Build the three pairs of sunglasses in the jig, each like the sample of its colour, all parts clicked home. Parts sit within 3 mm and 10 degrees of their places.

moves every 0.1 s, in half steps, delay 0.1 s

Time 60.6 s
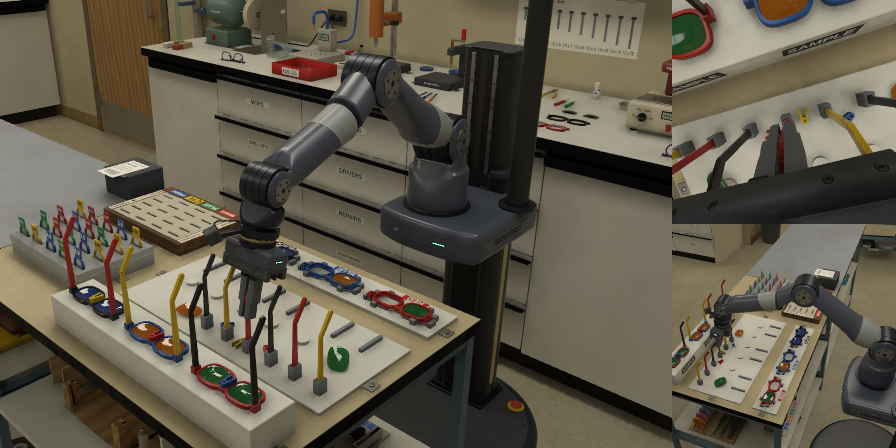C524 R458664517484597483426500567004e513578593

R503456503
R501458507
R502464511
R506476534
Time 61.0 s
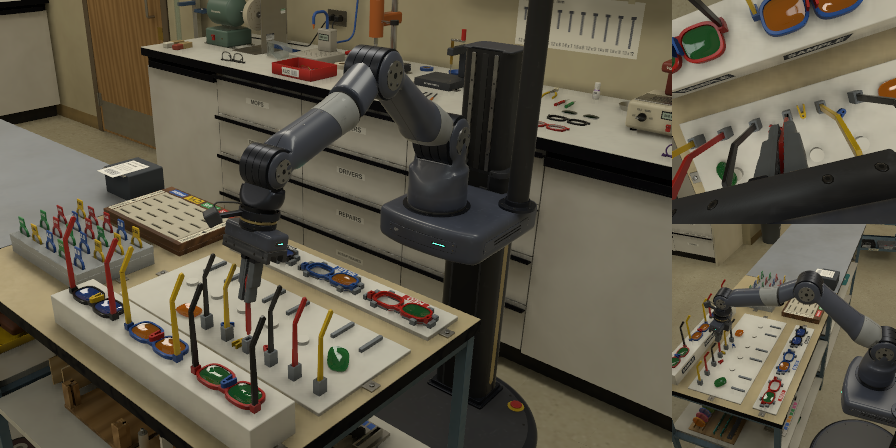C524 R458655518484597482426500567004e514575595

R509486569
R513492595
R517498605502500499500
R516502608
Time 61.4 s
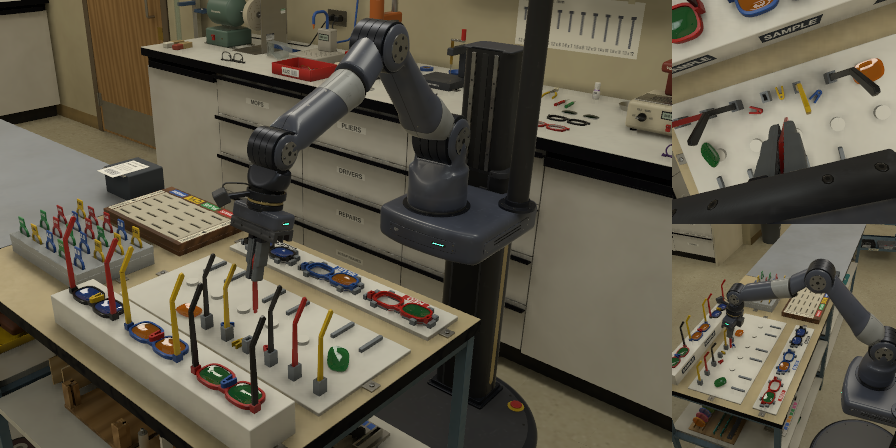C524 R461653533484597482426500567004e517564603

R515504606
R516502608
R516502608
R516502608502500499500
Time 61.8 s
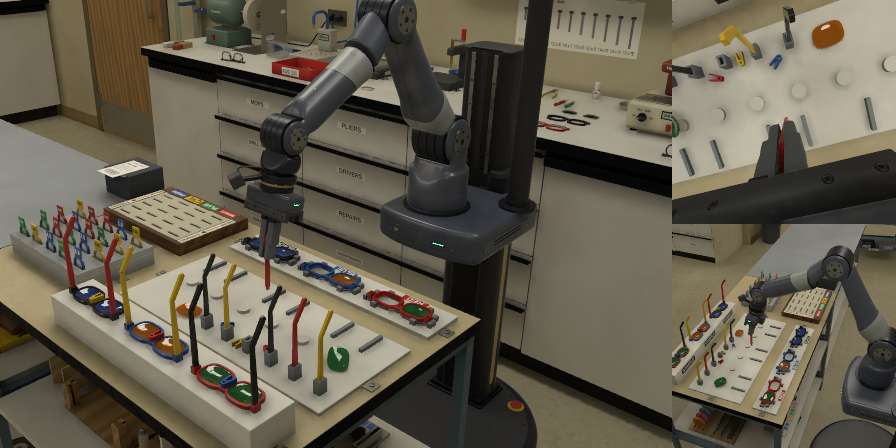C524 R464654556484597483426500567004e521552617

R516504608
R516504608
R517504605502500499500
R515502603
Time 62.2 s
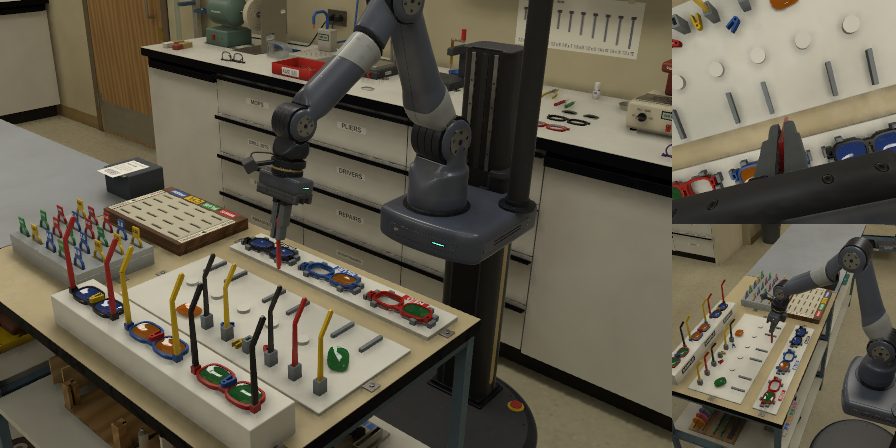C524 R467655580485597483426500567004e526545629

R514502599
R514502583
R510502557502500499500
R506502532
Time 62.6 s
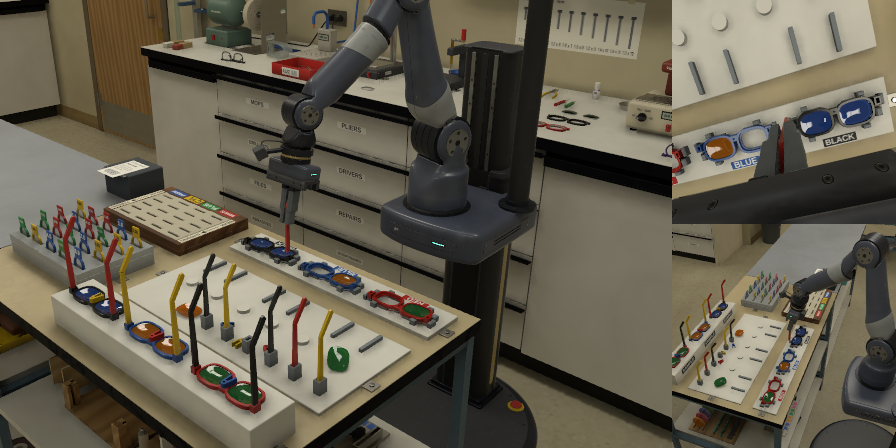C524 R471655599485597483426500567004e531540640

R501500513
hold
hold
hold
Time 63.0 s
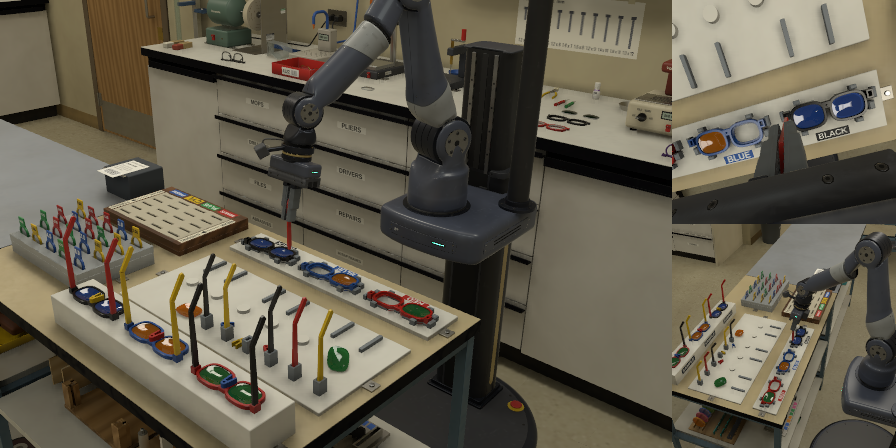C524 R471656602486598484426500567004e532540641

hold
hold
R500500500
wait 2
R503512500
R503522500501500502500
R500526500
R500520500
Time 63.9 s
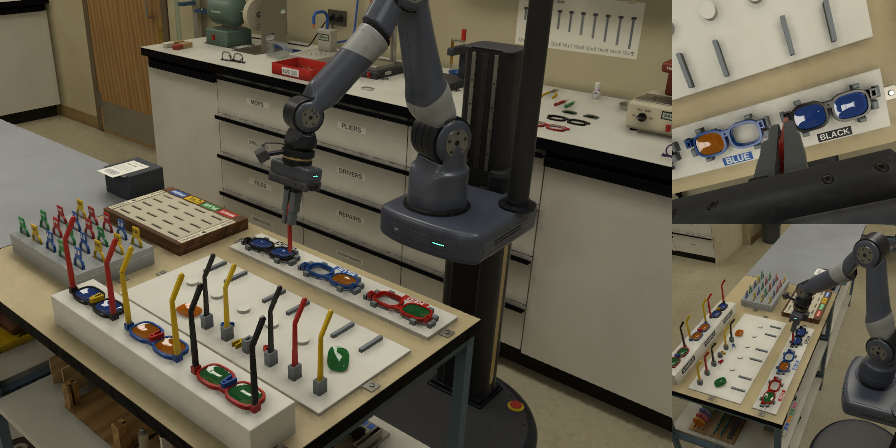C524 R471658601485598484426500567004e530540640

R500514500
R501508502
hold
hold
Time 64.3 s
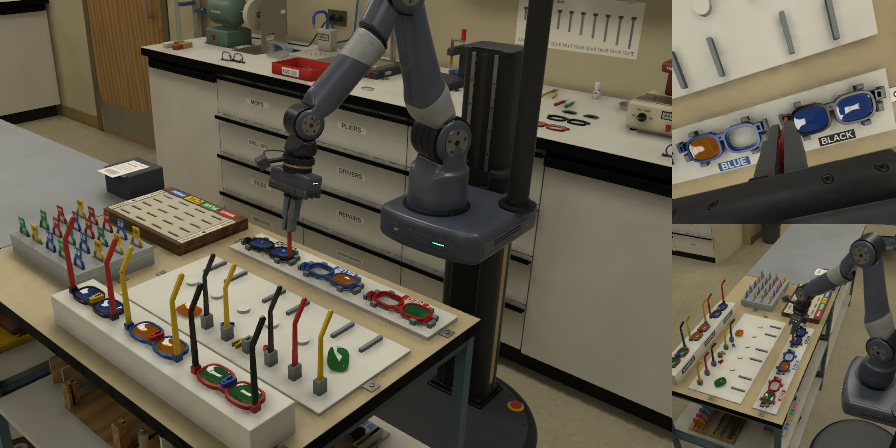C524 R471662601485598484426499567004e528541639

R500508500
R499516498
R499520498
R499522498
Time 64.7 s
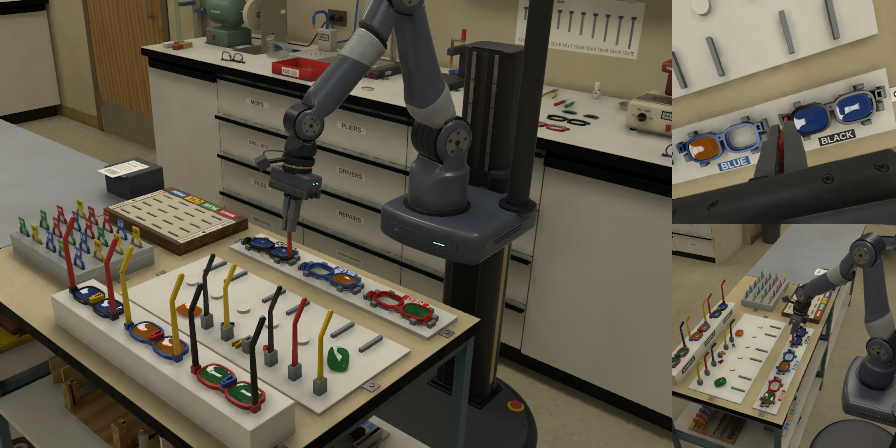C524 R471662601485598485426499567004e528541639

R500516500
R500510500
R500508500
hold
hold
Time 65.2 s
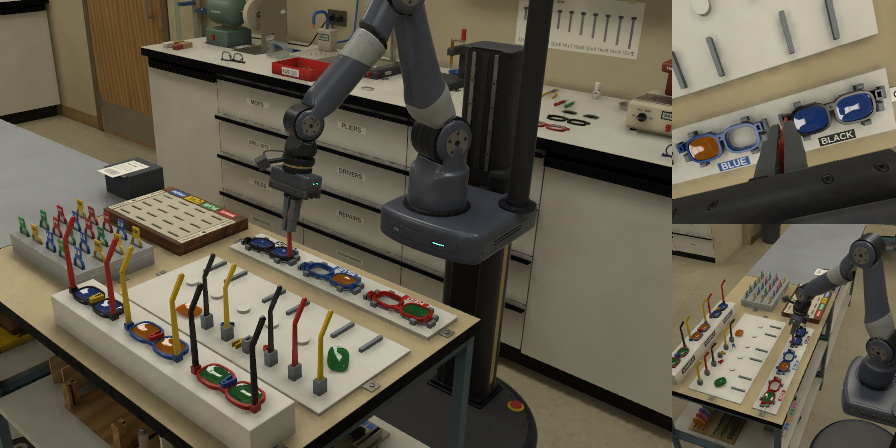C524 R471662601485598484426499567004e528541639

R500500500
R501494502
hold
hold
R500498500
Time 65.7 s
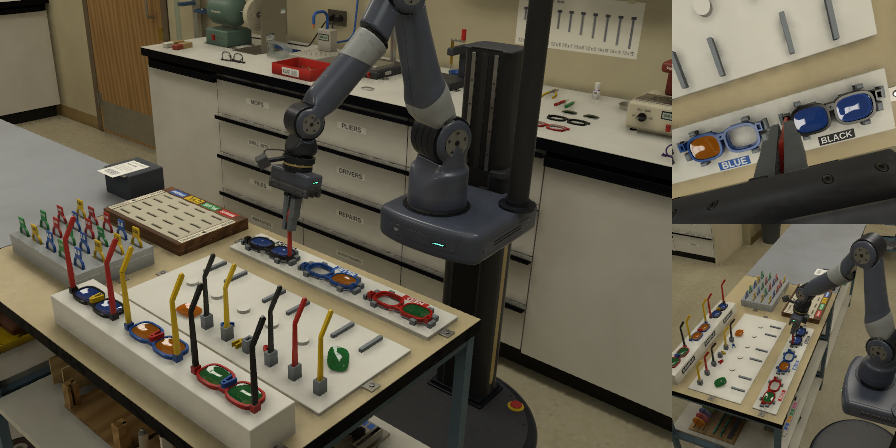C524 R471661601485598484426499567004e528541639

hold
hold
R501502502
R501506502
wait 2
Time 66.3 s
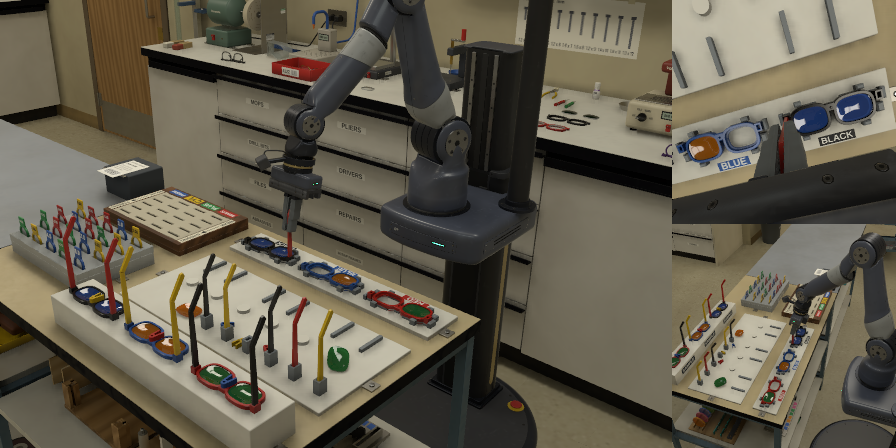C524 R471662601485598484426499567004e528541639

hold
R500500500500502500519
hold
hold
hold
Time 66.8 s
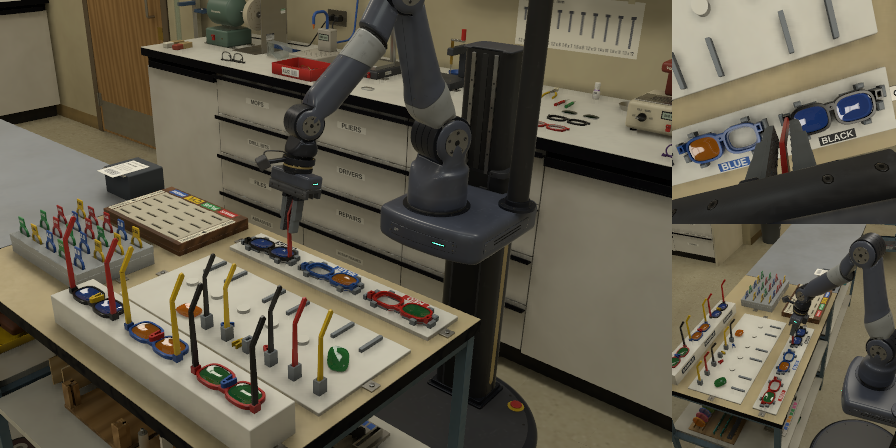C524 R471662601485598485426499568020e528541639

R498496501
R497486500
R495474494500498500539
R474472470503498497500
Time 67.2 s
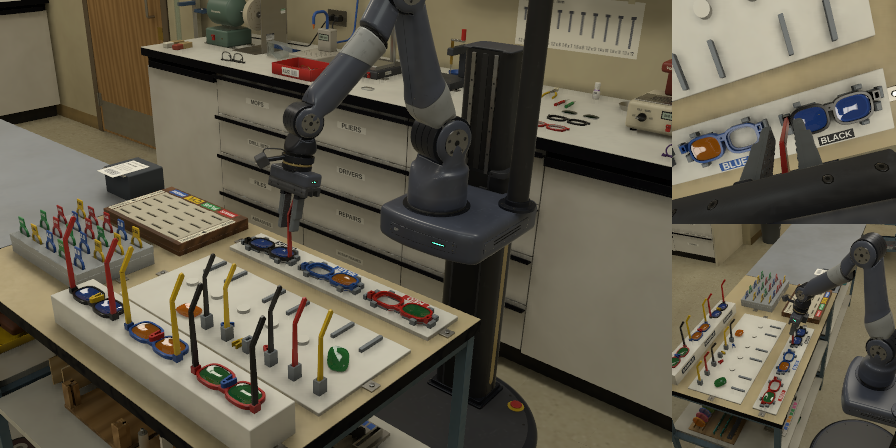C524 R470660601485598485426499567023e529541639

R447480442505498496500
R432494424506498495500
R426506418506498495500
R425512417505498496500
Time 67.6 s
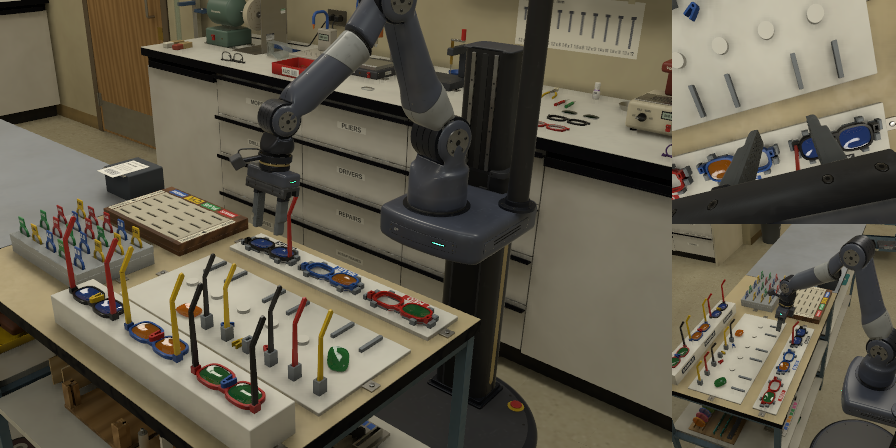C524 R459656588489599488425499566056e522545633

R425514417505498496500
R424516415505498496500
R424518412503498497500
R427516415503498497500
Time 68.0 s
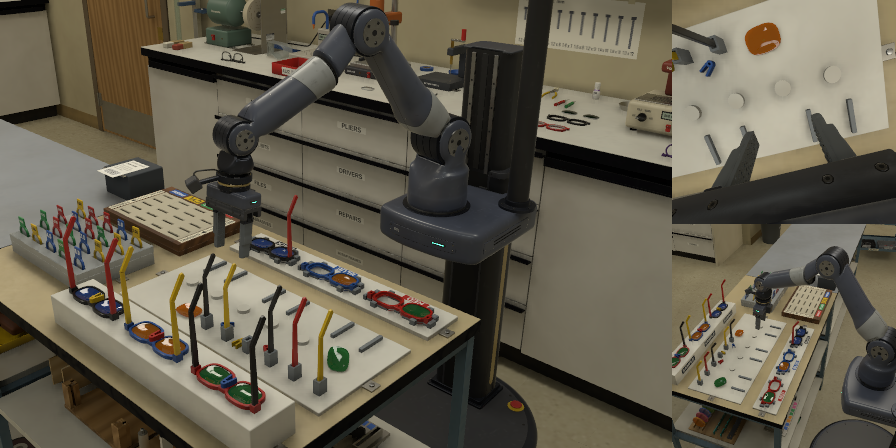C524 R442660569493599492424499565062e508559620

R426514418503498497500
R440512433502498499500
R451510447502498499500
R457508453502498499500
